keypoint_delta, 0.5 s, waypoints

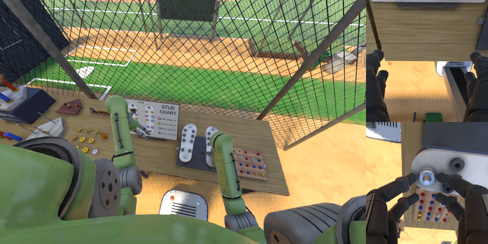R 198 728 223, 14 99 0, -1 0 100, 29, tips 19 -22 147, 18 22 146, -18 21 146, -18 -21 146. L -281 637 349, 0 100 0, 98 0 -18, 126, tips 18 74 147, 18 -74 147, -18 -74 147, -18 74 147. Base. Camera 922, 0 82 57, 100 0 0

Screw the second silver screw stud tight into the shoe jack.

R500500500528500561430500502t500500500i500500500m500501501r500499500 L500500500501500500501500500 B500500500
